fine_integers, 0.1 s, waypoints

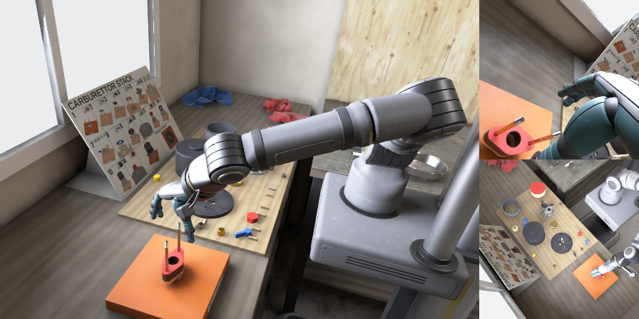R 442 314 985, 1 -1 -100, 93 -36 1, 81, tips 14 -9 103, 19 88 104, 5 84 106. Base. Camera 209 779 1430, 21 -84 -49, -95 -29 9
44192,31364,98469,25833,17698,20,8060,1450,-937,10320,1909,8794,10434,498,8381,10588,0,0,0

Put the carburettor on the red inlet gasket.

44189,31367,98468,25843,17750,21,8060,1273,-1073,10340,1985,8867,10436,523,9009,10535,8,10,5
